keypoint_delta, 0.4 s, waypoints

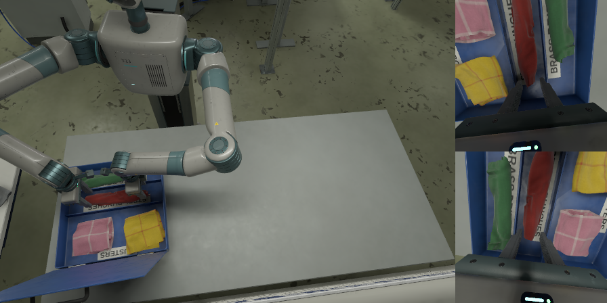R -522 1108 341, 0 100 0, 17 0 -98, 48. L -310 1107 379, 0 100 0, -17 0 98, 48. Base. Camera 2045, 3 89 45, 100 -4 0

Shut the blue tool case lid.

R448465490539495518543495498 L553464506457496503460496483 B500500500
